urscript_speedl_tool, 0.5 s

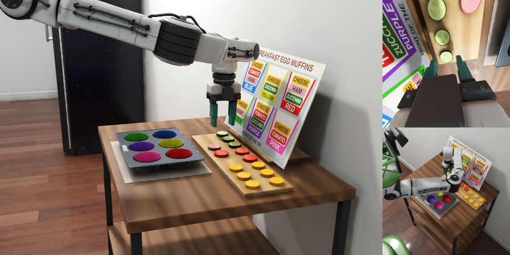R 99 384 1258, 0 100 0, -96 0 -29, 49. Base. Camera 442, 0 31 95, 100 0 0

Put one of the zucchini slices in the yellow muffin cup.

speedl(in_tool([-0.001, -0.001, 0.035, 0.00, 0.00, 0.00]), a=5)
rq_move(123)
set_base([0.000, 0.000, 0.000])
